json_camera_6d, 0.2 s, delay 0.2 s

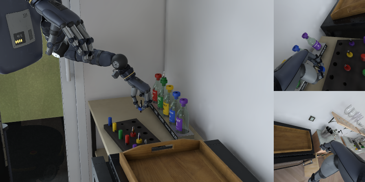R -168 -95 943, 0 93 36, 93 13 -33, 96, tips 15 -12 123, 21 106 124, 4 106 125, -13 107 122, -28 104 102. L 18 69 1708, 0 93 36, -95 -11 28, 14, tips 14 -31 124, 25 -60 125, 5 -62 125, -10 -42 57, -22 -41 52. Base. Camera 819, 0 -93 -36
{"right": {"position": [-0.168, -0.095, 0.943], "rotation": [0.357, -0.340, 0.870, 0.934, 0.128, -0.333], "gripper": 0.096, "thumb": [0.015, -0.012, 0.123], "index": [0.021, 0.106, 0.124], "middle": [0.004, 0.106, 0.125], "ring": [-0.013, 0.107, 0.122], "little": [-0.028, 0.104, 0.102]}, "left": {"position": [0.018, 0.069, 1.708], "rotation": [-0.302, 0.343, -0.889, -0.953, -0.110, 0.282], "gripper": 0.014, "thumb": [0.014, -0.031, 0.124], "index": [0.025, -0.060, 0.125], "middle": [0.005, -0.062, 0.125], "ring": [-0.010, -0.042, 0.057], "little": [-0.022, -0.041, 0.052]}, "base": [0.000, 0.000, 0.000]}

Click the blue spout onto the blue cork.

{"right": {"position": [-0.168, -0.095, 0.943], "rotation": [0.357, -0.340, 0.870, 0.934, 0.128, -0.333], "gripper": 0.096, "thumb": [0.015, -0.012, 0.123], "index": [0.021, 0.106, 0.124], "middle": [0.004, 0.106, 0.125], "ring": [-0.013, 0.107, 0.122], "little": [-0.028, 0.104, 0.102]}, "left": {"position": [0.096, 0.009, 1.700], "rotation": [-0.245, 0.348, -0.905, -0.969, -0.090, 0.228], "gripper": 0.000, "thumb": [0.019, -0.059, 0.113], "index": [0.021, -0.045, 0.119], "middle": [0.005, -0.049, 0.119], "ring": [-0.011, -0.043, 0.056], "little": [-0.021, -0.041, 0.052]}, "base": [0.000, 0.000, 0.000]}
